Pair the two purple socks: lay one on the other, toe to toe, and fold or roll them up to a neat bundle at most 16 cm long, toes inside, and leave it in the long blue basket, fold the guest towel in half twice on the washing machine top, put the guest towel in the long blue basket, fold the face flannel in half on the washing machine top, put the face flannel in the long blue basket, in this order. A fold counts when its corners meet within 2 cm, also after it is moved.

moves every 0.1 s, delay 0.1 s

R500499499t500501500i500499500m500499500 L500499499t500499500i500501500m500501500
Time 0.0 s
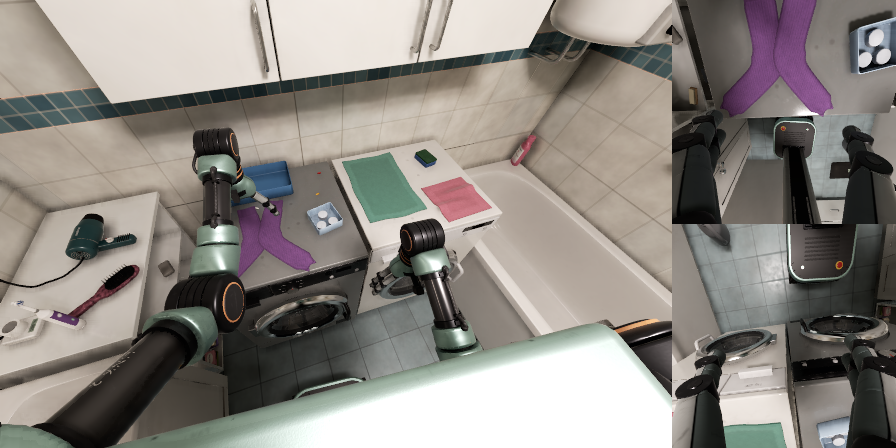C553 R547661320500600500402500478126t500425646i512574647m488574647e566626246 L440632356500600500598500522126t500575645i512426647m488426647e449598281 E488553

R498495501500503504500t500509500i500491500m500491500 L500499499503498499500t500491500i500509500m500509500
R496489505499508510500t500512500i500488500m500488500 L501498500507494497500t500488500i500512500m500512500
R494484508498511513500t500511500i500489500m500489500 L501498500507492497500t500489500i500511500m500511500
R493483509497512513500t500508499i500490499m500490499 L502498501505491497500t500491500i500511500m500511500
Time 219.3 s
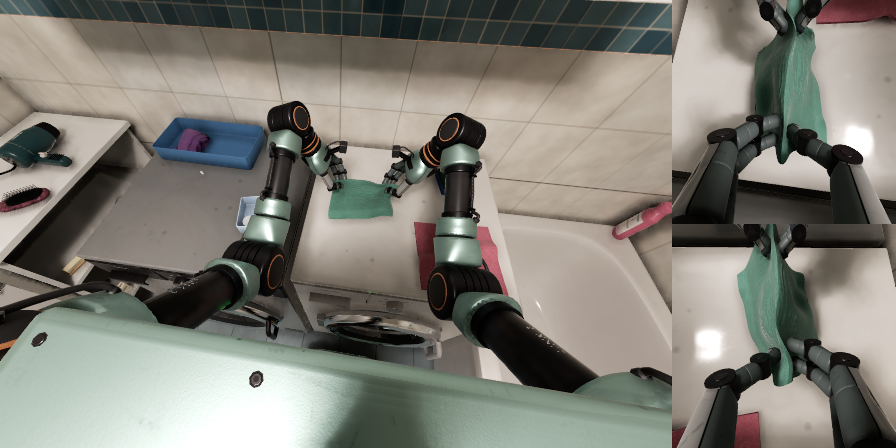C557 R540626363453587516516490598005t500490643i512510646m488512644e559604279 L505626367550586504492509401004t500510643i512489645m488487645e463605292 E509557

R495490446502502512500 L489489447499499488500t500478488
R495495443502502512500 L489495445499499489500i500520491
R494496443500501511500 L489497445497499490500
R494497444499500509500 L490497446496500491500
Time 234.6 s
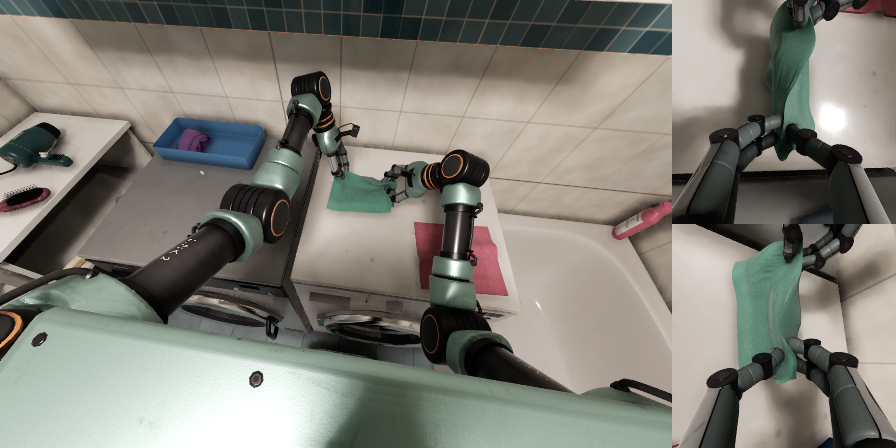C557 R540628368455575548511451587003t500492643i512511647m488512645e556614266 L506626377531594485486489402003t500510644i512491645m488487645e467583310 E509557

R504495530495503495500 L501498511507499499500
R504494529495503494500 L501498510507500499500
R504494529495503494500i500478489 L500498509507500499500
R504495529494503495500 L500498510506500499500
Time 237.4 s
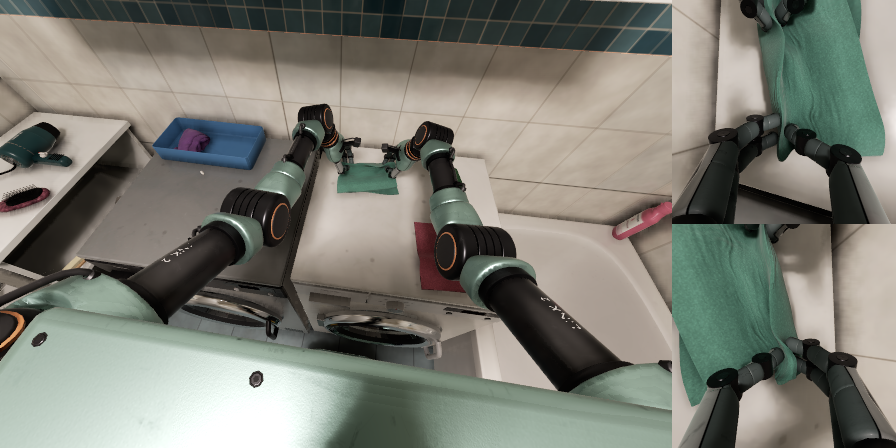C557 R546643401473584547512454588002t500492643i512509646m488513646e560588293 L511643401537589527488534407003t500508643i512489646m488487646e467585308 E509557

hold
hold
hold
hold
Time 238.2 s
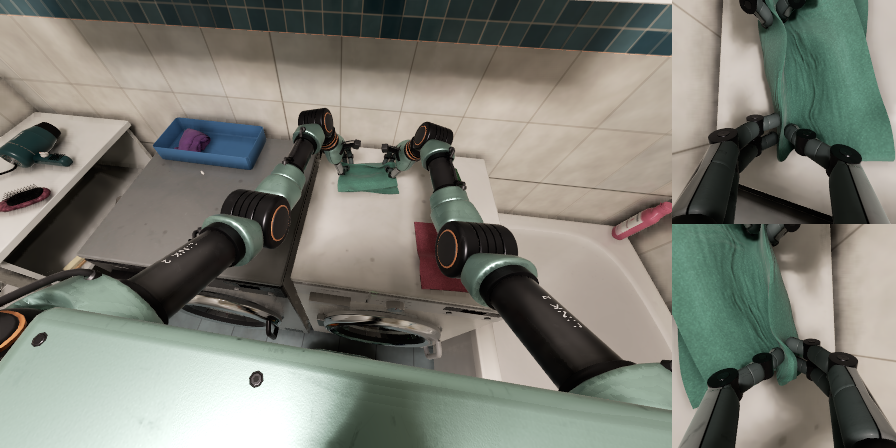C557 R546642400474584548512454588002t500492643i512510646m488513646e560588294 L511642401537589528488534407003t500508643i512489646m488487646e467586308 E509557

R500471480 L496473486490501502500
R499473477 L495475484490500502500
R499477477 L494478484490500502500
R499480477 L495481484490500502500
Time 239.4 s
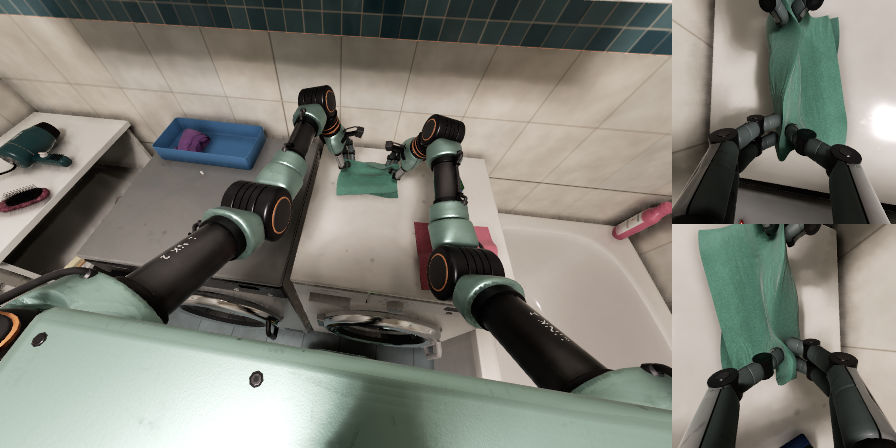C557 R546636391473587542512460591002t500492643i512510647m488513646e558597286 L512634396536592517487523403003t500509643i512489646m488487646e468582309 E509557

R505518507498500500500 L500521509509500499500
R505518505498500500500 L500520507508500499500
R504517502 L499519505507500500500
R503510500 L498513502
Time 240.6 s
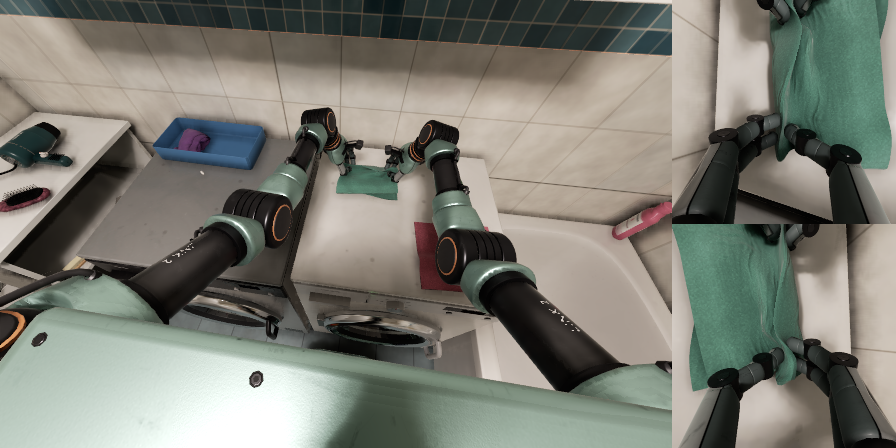C557 R547642394472587541512461591002t500492643i512510647m488513646e560591292 L513642400537589526487533406003t500508643i512489646m488487646e468585308 E509557

R497465486509500498500 L491466482489500502500
R496466484510499500500 L490467479490500502500
R496470483511498501500m500481491 L490471477492500502500
R497476483511497502500 L490478473493500502500
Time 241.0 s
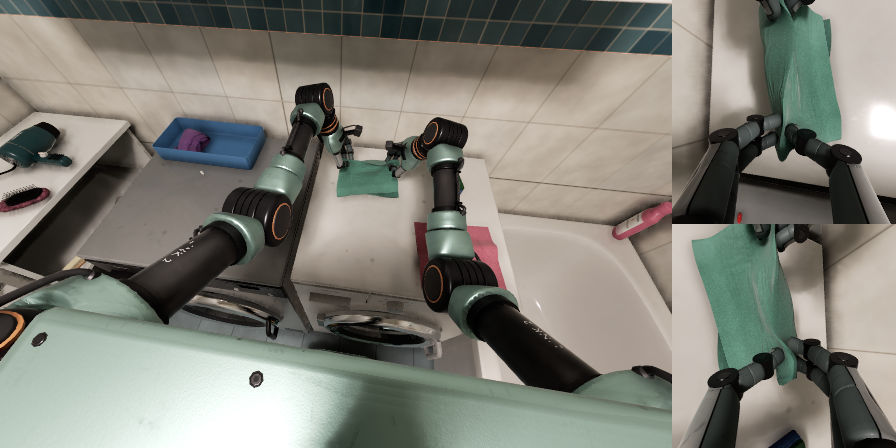C557 R545629389472581552512449585002t500493643i512510647m488513646e556601283 L510630392535593513487519403003t500509643i512489646m488487646e468585308 E509557

R497480482512496503500 L490482471494500501500
R497483481512495504500 L489485469495500501500
R497484482511495504500 L489487470
R499495485508496503500 L491496477498500501500
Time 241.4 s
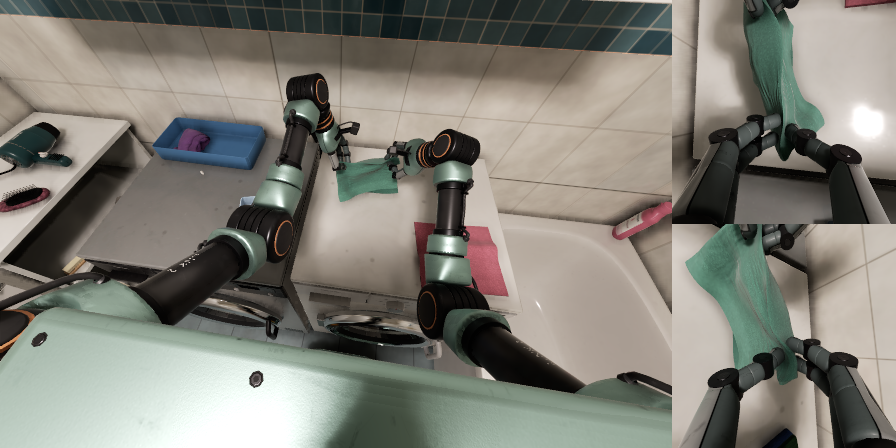C557 R542621382464570562510437577002t500493643i512510647m488513646e554609273 L507622380535594507486512402003t500509643i512489646m488487646e468591303 E509557

R501509489503498502500 L494508487t500477487
R502513490495500500500 L496512498
R502508489488501500500 L497509504
R501504487483502500500 L497505506
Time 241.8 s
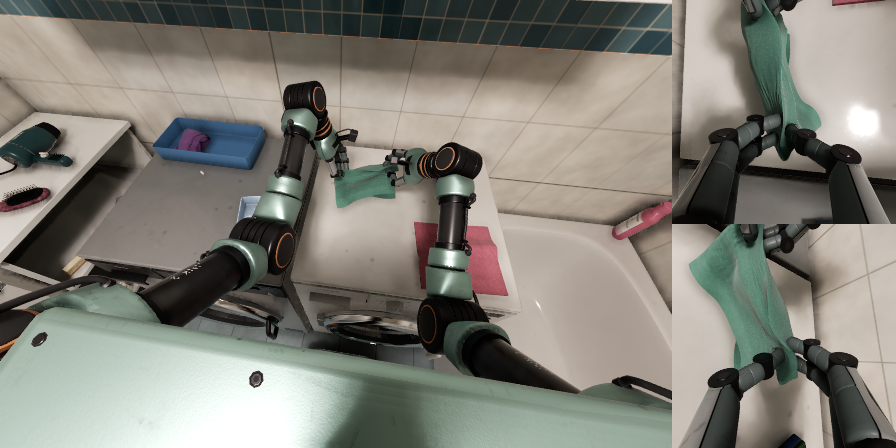C557 R541624378461569561510438578002t500493643i512510647m488513646e554612268 L506625377535594506486511402003t500509643i512489646m488487646e469596300 E509557

R500503486481502500500 L498503506499500501500
R499503485481502499500 L498503503
R500504485481501499500 L498505498498499501500
R500505486481501499500 L497507492496499501500
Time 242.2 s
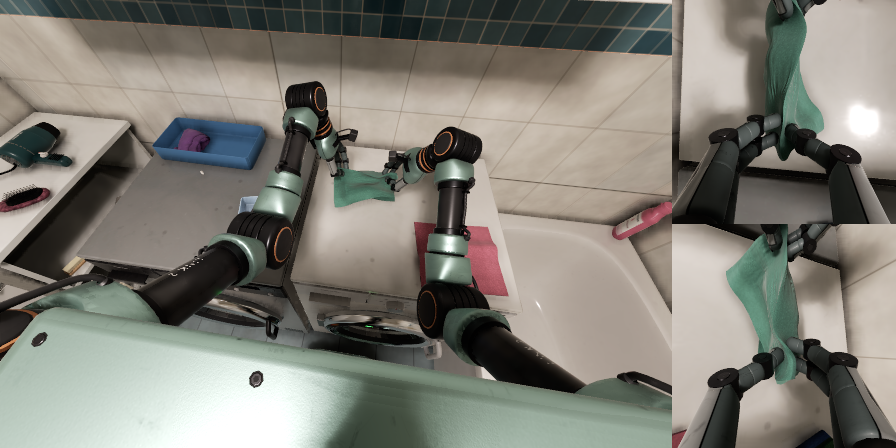C557 R540627372462583541512460591002t500492643i512510647m488513646e554609273 L506627379534594505486510401003t500509644i512490646m488487646e468594301 E509557

R500505486481501498500 L496507488495500501500
R500506486481501498500 L496508485495500501500
R500507487481501498500 L495509485495500501500
R501512492485501498500 L496512490496500501500
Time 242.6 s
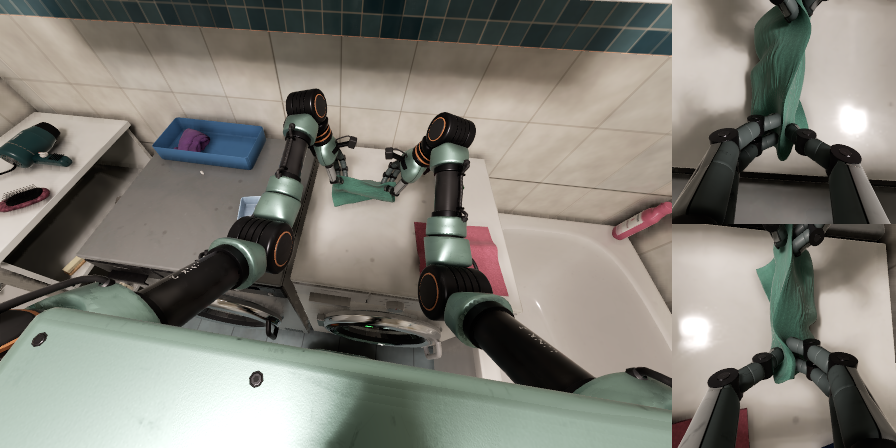C557 R540630366464592518513486598002t500492644i512510647m488513646e554603280 L505631374533594498486503401003t500509644i512490646m488487646e468596300 E509557

R502516500491501498500t500523486 L497516496
R503519505495500498500i500478489 L498517500
R504519506496500498500 L498517501
R503513504497500498500 L498512501
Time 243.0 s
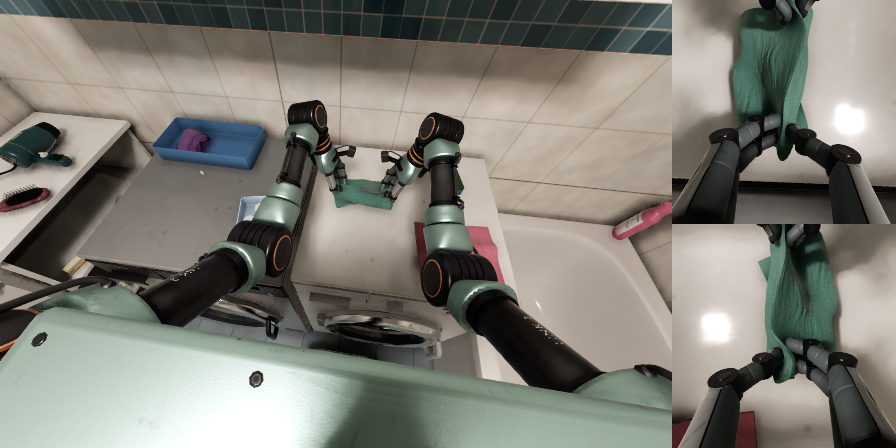C557 R539637367466594506513498599002t500492644i512510646m488513645e555599285 L505637373533594496486500401003t500509644i512490646m488487646e467597299 E509557

R503505500
Li500521490
hold
L498500499
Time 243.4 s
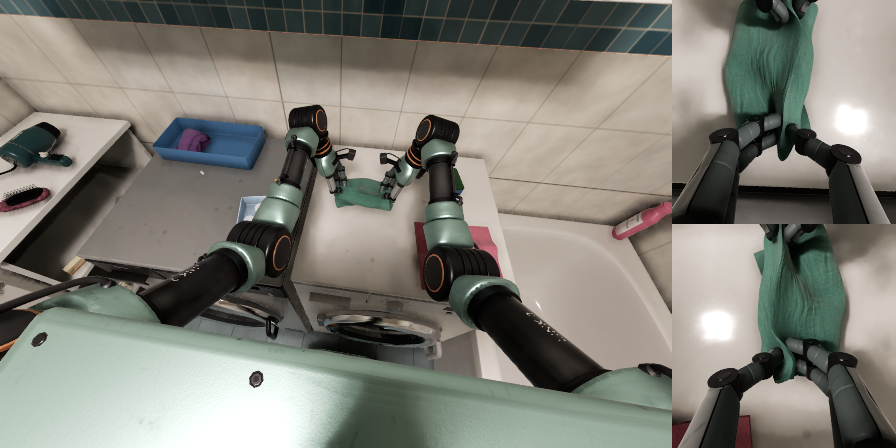C557 R540640368467594504513500599002t500492644i512510646m488513645e556597287 L505639373533594496486500401003t500509644i512490646m488487646e467597299 E509557

R503492499497500500500 L498495500498500501500
R503482499494500501500 L498489502495500502500
R503477500493501502500 L498485503493499502500
R502475500493501502500 L498483502493499502500
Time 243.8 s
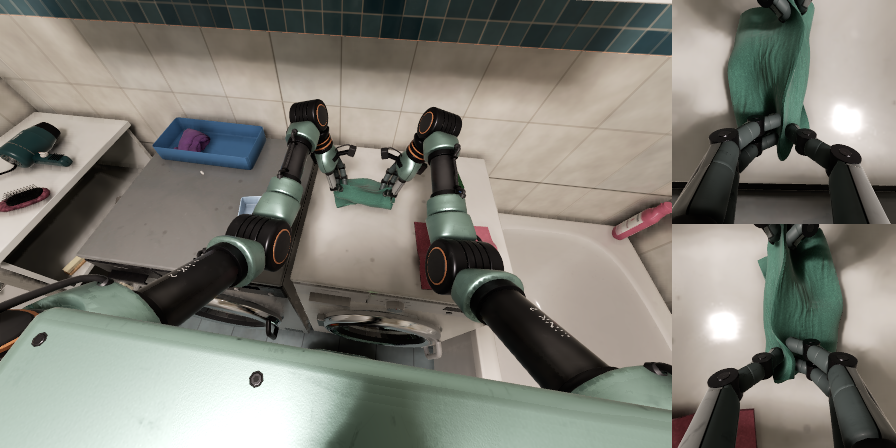C557 R540635368466594499513505599002t500492644i512510646m488513645e557594289 L505637373532594491486496401003t500509644i512490646m488487646e467595301 E509557

R502475499493500502500 L498482502493500501500t500476486
R503475498492500502500 L498483502493500501500
R503482498 L498488501
hold
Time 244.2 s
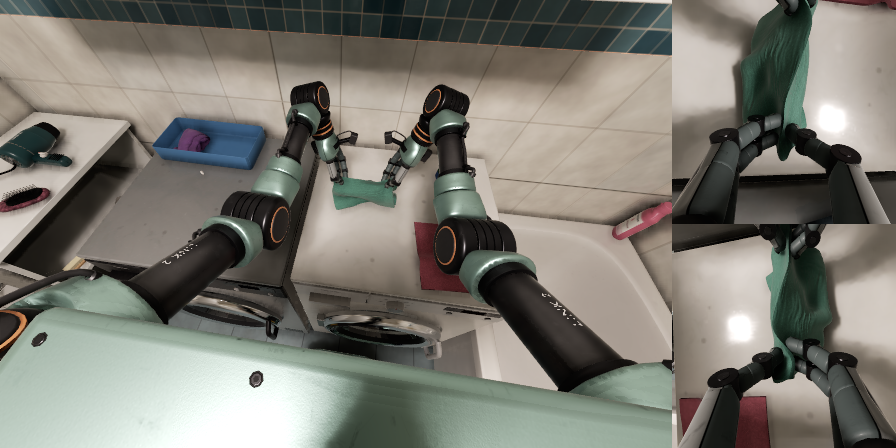C557 R540626368463592490513516598002t500492644i512510647m488513645e559586294 L506630375531593482486486402003t500509644i512490646m488487646e467587307 E509557

R502503499500500499500 L497502500
R502511501500500498500 L497506502
R503516503502499497500 L497508503501500501500
R503516505503500497500 L498509504502500501500
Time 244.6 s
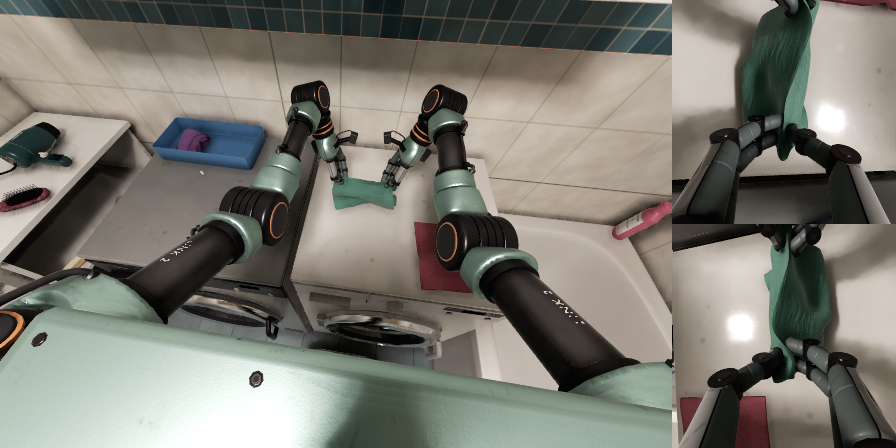C557 R540629369465593490513516598002t500492644i512510647m488513645e559585295 L506632375531593482486486402003t500509644i512490646m488487646e467585309 E509557

R503515506505500498500 L498510504504500500500
R504514507506500499500 L498510504506500500500
R504514507506500499500 L499510504506500500500
R504513507506500498500 L499509504506500499500
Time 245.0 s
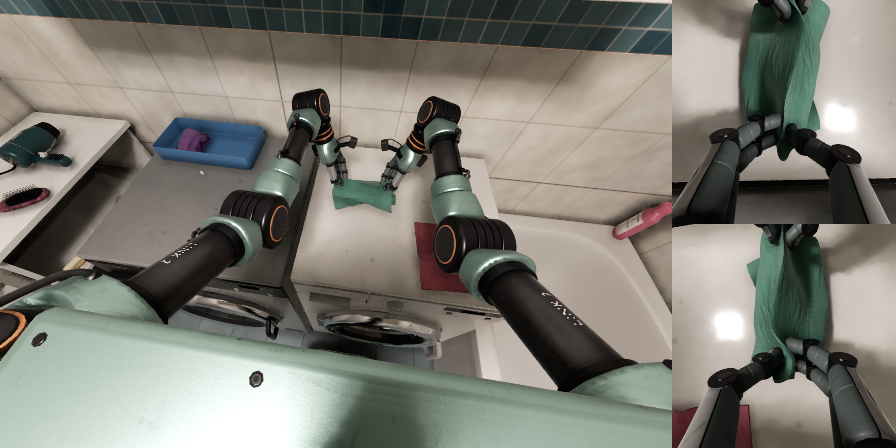C557 R540635372466594497513508599002t500492644i512510646m488513645e559586295 L506636378531594488486492401003t500509644i512490646m488487646e467586308 E509557

R503509505505500499500 L498506503505499500500
R502504501
hold
L498499498500500500500
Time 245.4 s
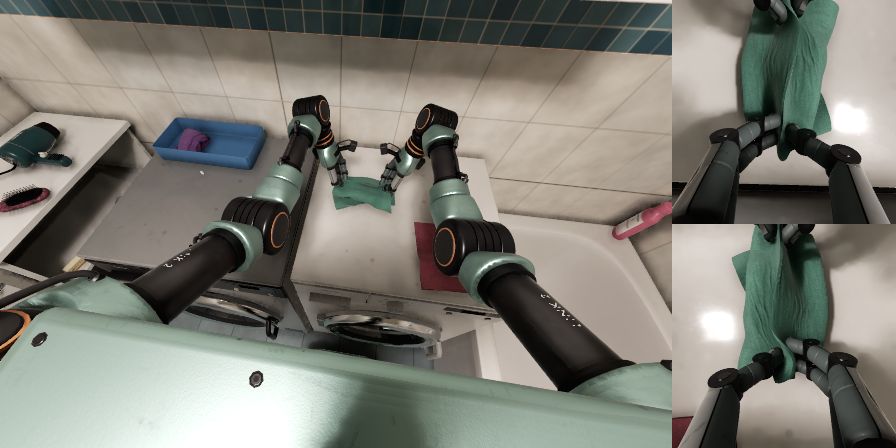C557 R540639375467594501513503599002t500492644i512510647m488513645e559587294 L506639379532595493487497401003t500509644i512490646m488487646e467589306 E509557

hold
L498499499
hold
R502491498504500499500 L498495498501500499500
R501480498508500498500 L499491497502500498500
R500473498510500498500 L499489496502500497500
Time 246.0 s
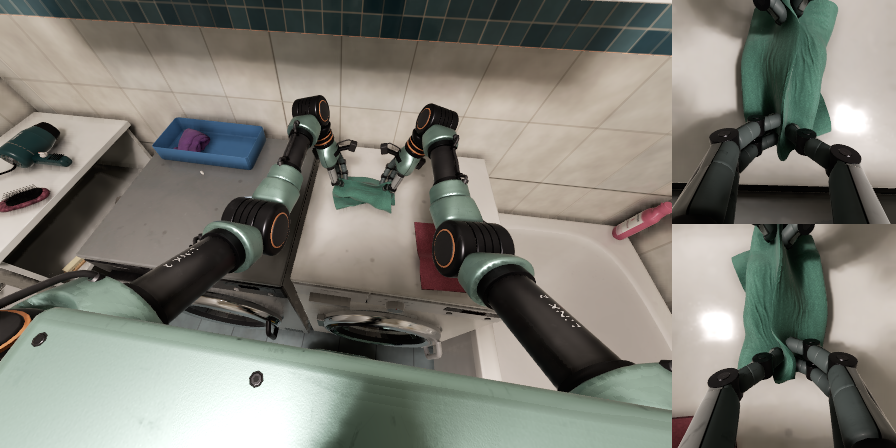C557 R541637375467594503513501599002t500492644i512510647m488513645e558588293 L506638379533594494487498401003t500509644i512490646m488487646e467589305 E509557

R500471498511500498500 L499488496502500497500
R500472499511500498500 L499489496502500497500
R500472499512500498500 L499488496502500497500
R500472499512500498500 L500489496502500497500m500519491
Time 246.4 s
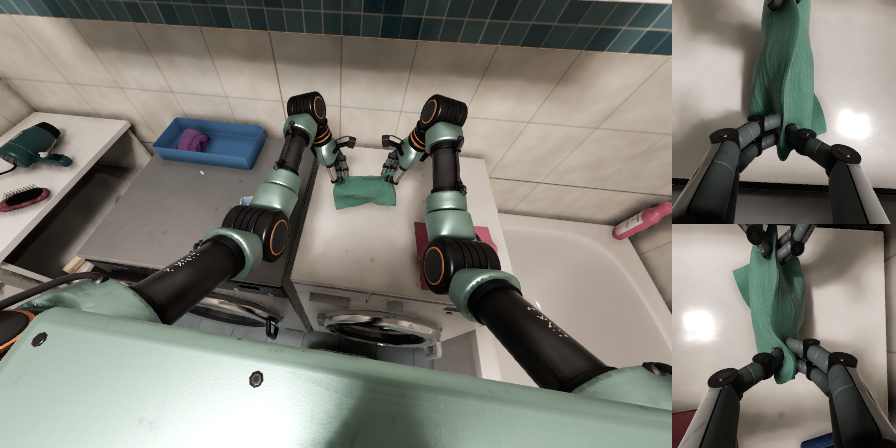C557 R540627375469594518513486598002t500492643i512510647m488513645e555595288 L506634378537593497486502401003t500509644i512490646m488487646e466592304 E509557

R500472498511500498500 L499489496502500497500
R500479498508500499500 L499492497
R501490499
L498501498500500500500
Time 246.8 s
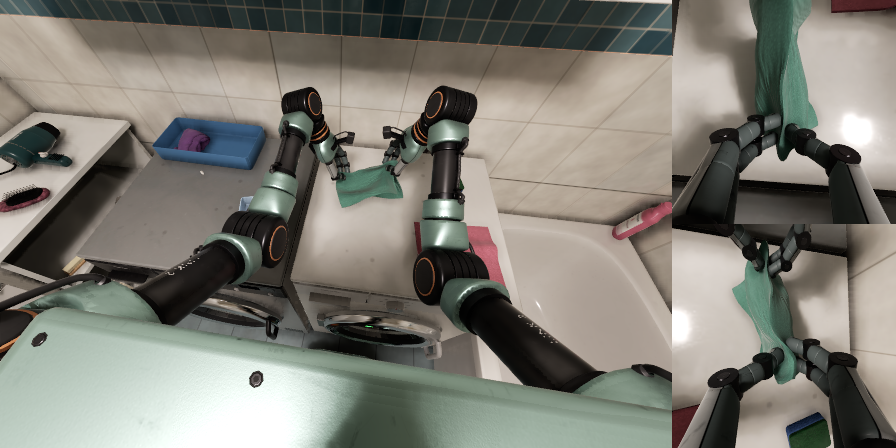C557 R539617375471591531513471595002t500492643i512510647m488513646e551598285 L507629378541591499487505401003t500509644i512490646m488487646e466594302 E509557

L498501499
hold
hold
hold
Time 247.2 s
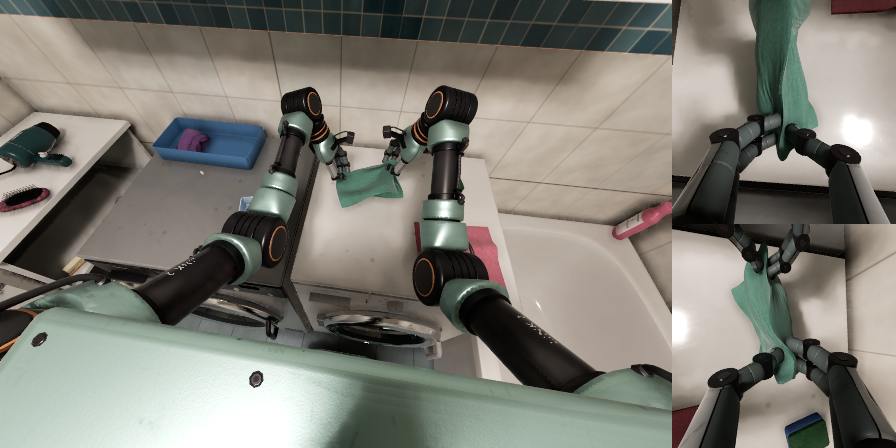C557 R539617376471590532513471595002t500492643i512510647m488513646e551598285 L507629378542591499487505401003t500509644i512490646m488487646e465594302 E509557

hold
hold
hold
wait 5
R502498498499500500500
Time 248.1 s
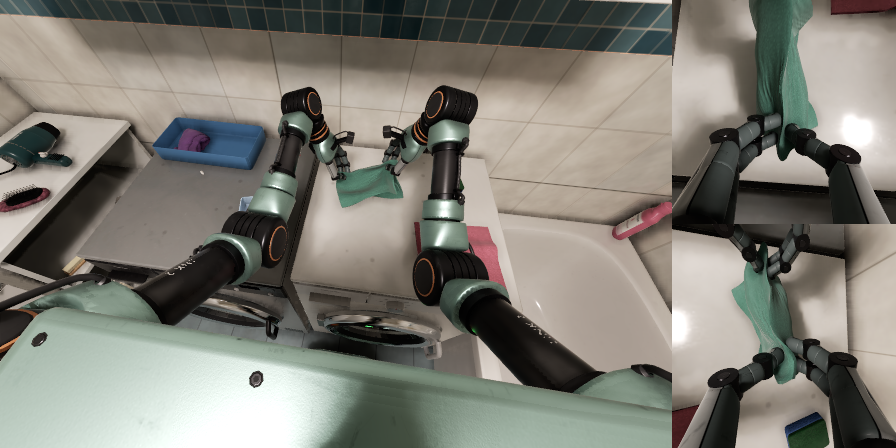C557 R539617376471590532513471595002t500492643i512510647m488513646e551598285 L507629378542591499487506401003t500509644i512490646m488487646e465594302 E509557

R502501496494500501500 L497501497498500502500
R503504493489500502500 L497501496495500504500
R503507491486500503500 L497500497494500504500
R503507490485500503500 L498500497495500504500
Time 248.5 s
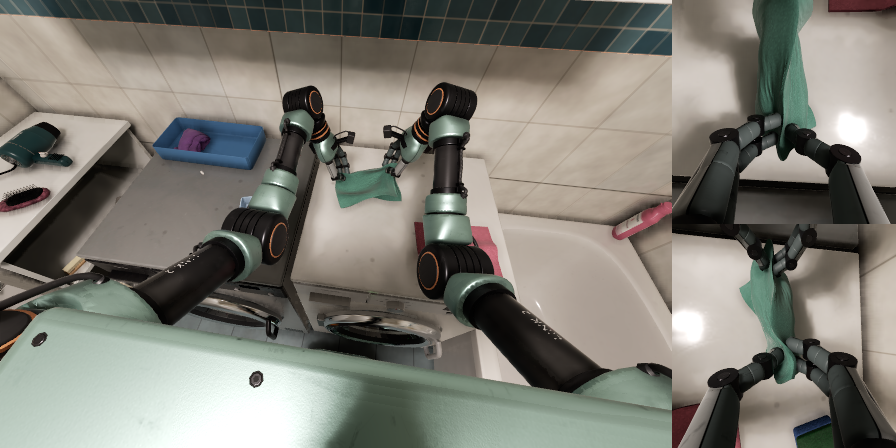C557 R540619374469593521513482598002t500492643i512510647m488513646e553596287 L507629377540592495487501401003t500509644i512490646m488487646e466593303 E509557

R503507490484500503500 L497501496495500504500
R503507489484500503500 L497500496495500504500
R502508489484500503500 L497500496494500504500
R502507490486500503500 L497499496495500503500
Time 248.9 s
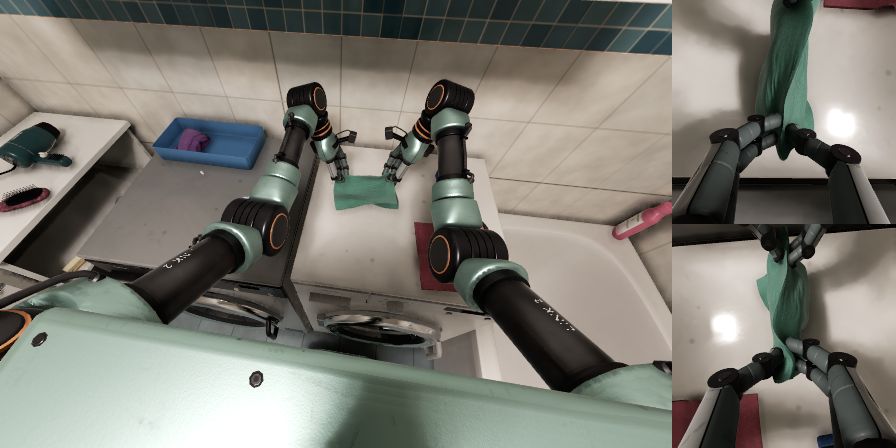C557 R540623369465594499513506599002t500492644i512510647m488513645e557590292 L506630376535593488487493401003t500509644i512490646m488487646e466589306 E509557

R503504493491500502500 L498499497497500502500
R503502497
R503507500500500498500 L498502500499500502500
R503514503503500497500 L498506502
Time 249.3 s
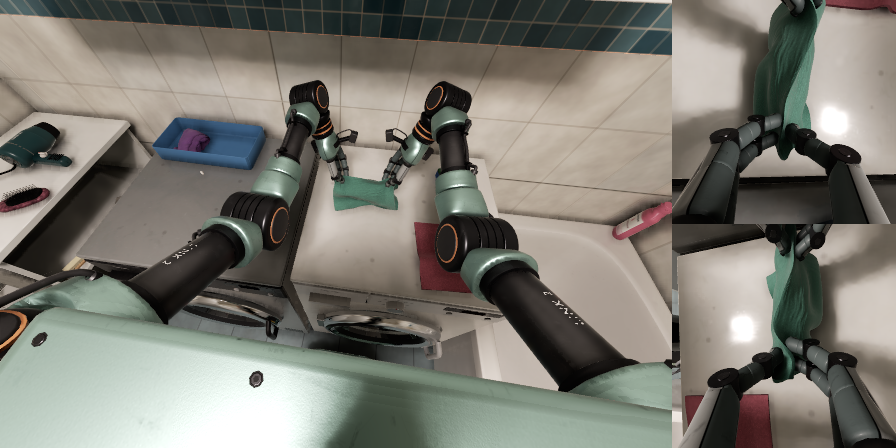C557 R540626368463592489513516598002t500492644i512510647m488513645e559585295 L506630375533593485487489402003t500509644i512490646m488487646e467587307 E509557

R503518505505500497500 L498510505502500502500
R504519507506500497500 L498511507506500501500
R504519507507500498500 L499512508508500500500
R504519507508500498500 L499513509510500499500
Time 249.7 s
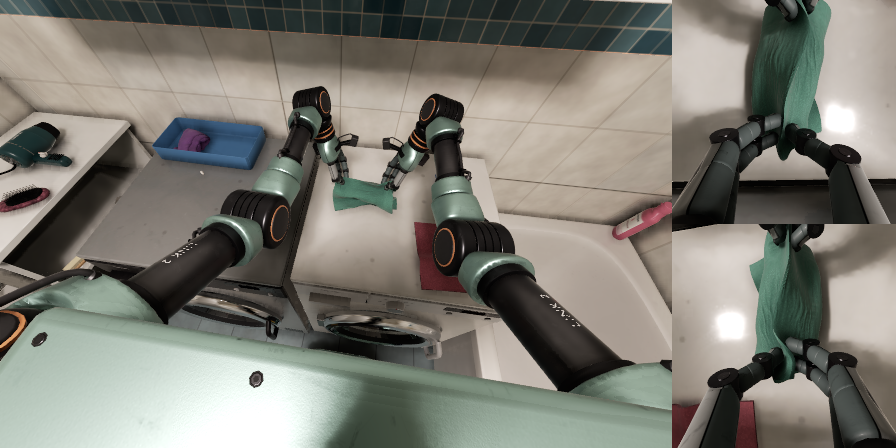C557 R541634371466594496513509599002t500492644i512510647m488513645e558587294 L506635378532594489486493401003t500509644i512490646m488487646e467586308 E509557

R504518507508500498500 L499514510509500499500
R503518506507500498500 L499515510508500500500
R503518505506500499500 L499516510506500500500
R504517504504500499500 L499517509505499500500
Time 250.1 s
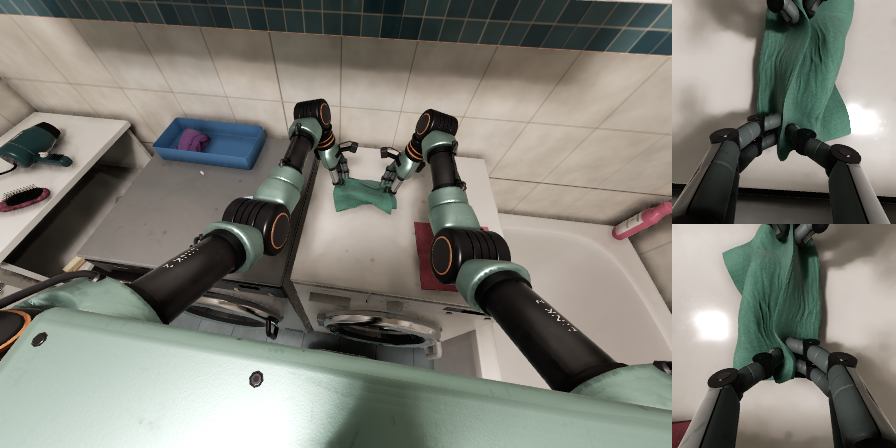C557 R541641375468594506513498599002t500492644i512510647m488513646e558590292 L507641383533594500486505401003t500509644i512490646m488487646e467589306 E509557

R504512502502500499500 L498511506
L497505502501500500500
L497504501
hold
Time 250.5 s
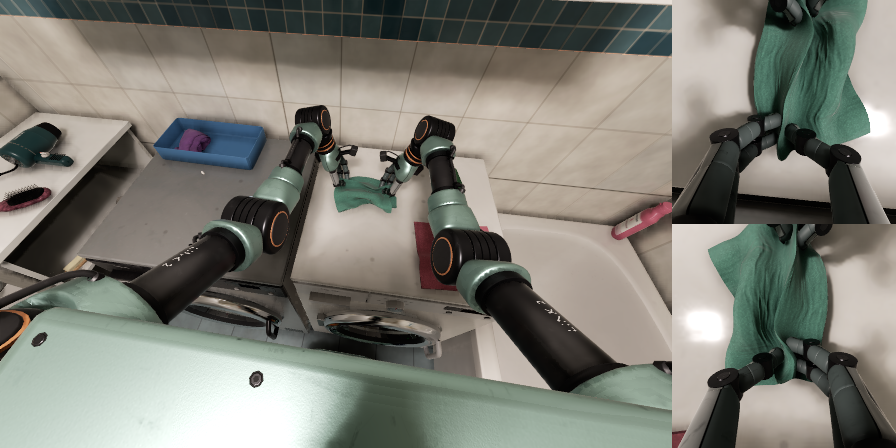C557 R541644377468594509513495599002t500492643i512510647m488513646e559591293 L508644386534594503486508401003t500509644i512490646m488487646e467588307 E509557

R503505499
R503502499e501499499 L497500500e499497500
R503496498e501493499 L497494500e499492500
R503489499e501486499 L497487501e499484500
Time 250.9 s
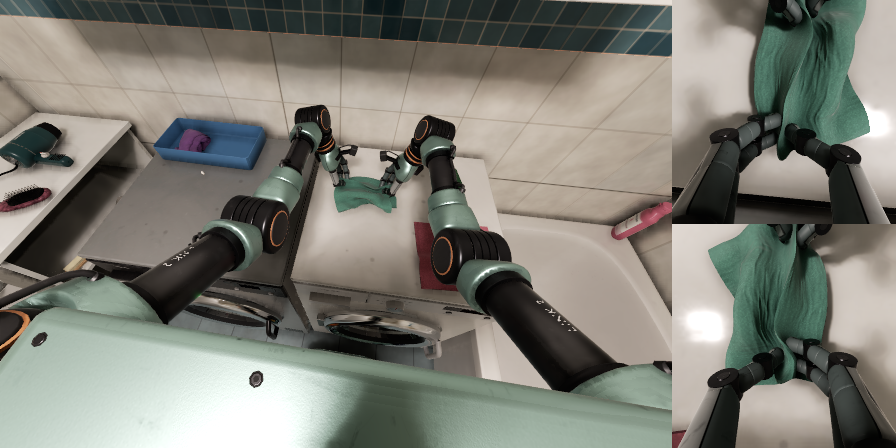C557 R541644377468594509513495599002t500492643i512510647m488513646e559591292 L508644385534594503486508401003t500509644i512490646m488487646e467589307 E509557

R503481498e501482499 L498480500e500480501
R503475497e501480500 L497473499e500479501
R502475496e501479500 L497474498e499478501
R502477497e501478501 L497477498e499477502
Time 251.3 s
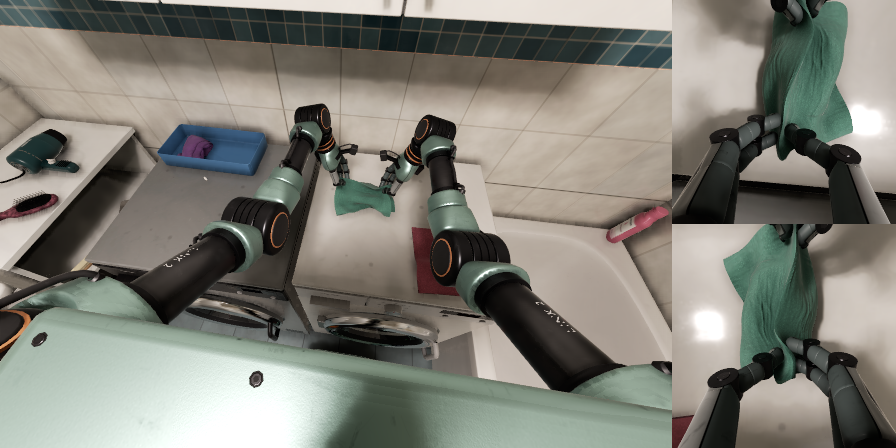C557 R541643376468594509513495599002t500492643i512510647m488513646e558592291 L507643385534594503486508401003t500509644i512490646m488487646e467590306 E509557

R503481497e502478501 L497480499e499477502
R503481498e502478501 L497479500e499477502
R503481498e502478501 L497479500e499477502
R503480498e502478502 L497478499e499477502
